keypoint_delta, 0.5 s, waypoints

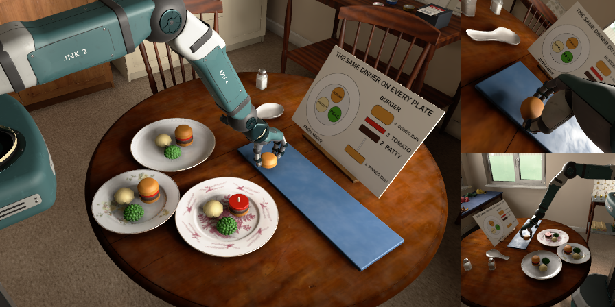R 111 771 871, 0 100 0, 80 0 59, 49, tips 15 14 124, 24 78 125, 7 78 125. Base. Camera 817, 0 65 76, 100 0 0

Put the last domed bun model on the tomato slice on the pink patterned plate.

R449459366510501516494500485t501516498i499492499m500492498 B500500500
